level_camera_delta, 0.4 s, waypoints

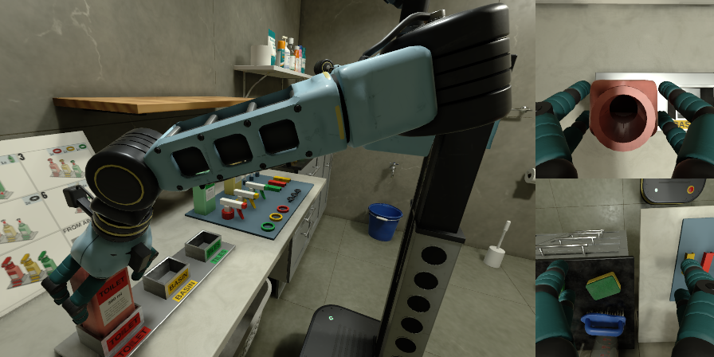R 237 121 1150, 0 100 0, -43 0 -90, 112, tips 19 -66 131, 19 66 131, -19 66 131, -19 -66 131. L -229 273 284, -44 87 19, 40 0 91, 68, tips 19 42 131, 19 -42 131, -19 -42 131, -19 42 131. Base. Camera 376, 1 34 94, 100 -4 0

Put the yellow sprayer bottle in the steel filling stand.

R500500500500500500500 L509449496500500500499t500500500i500500500m500500500r500500500
